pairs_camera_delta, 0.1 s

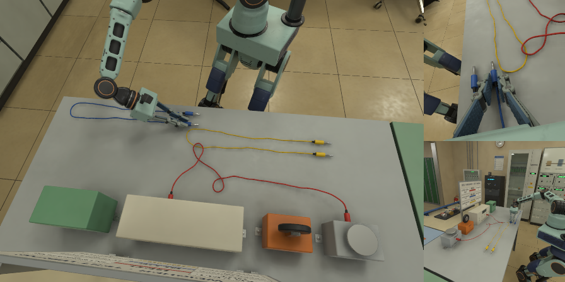R -111 -73 856, 80 33 50, -10 90 -43, 13. Camera 754, -3 -44 -90

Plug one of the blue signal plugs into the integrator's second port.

position x=+0 y=-5 z=-13 rotation rx=+0.0 ry=+0.2 rz=+0.5 grip=-13
